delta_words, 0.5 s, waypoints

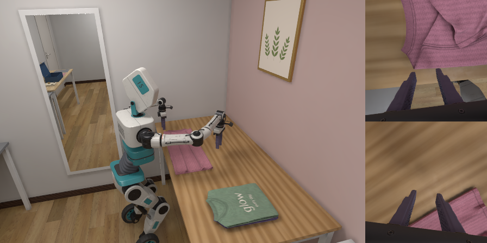R 252 942 1539, 0 100 1, -48 1 -88, 46. L -207 978 1947, 0 100 0, 27 0 -96, 47. Base. Camera 1050, -1 43 90, 100 3 0

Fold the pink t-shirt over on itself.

R away 3 open 1 L right 41 near 20 cw 5 B500500551
